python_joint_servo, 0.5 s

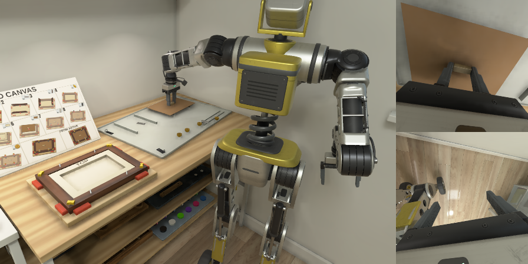R joints -52 12 5 135 0 -85 0, 113 -308 -16, -1 -20 -98, 11 -97 20, 110. L joints 41 64 -50 42 81 -72 55, 386 629 38, 0 0 -100, -99 13 0, 41. Torso joints 484. Base. Camera -921 -166 637, 80 38 -46, 44 -90 4
right.servo_j([-0.908, 0.206, 0.094, 2.356, 0.001, -1.483, -0.004])
right.gripper.move(0.110)
left.servo_j([0.720, 1.121, -0.879, 0.734, 1.419, -1.254, 0.952])
left.gripper.move(0.041)
torso.move(0.484)
base.move(0.000, 0.000, 0.000)

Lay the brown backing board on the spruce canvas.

right.servo_j([-0.908, 0.206, 0.093, 2.353, 0.001, -1.480, -0.004])
left.servo_j([0.740, 1.187, -0.919, 0.832, 1.453, -1.278, 1.001])
left.gripper.move(0.029)
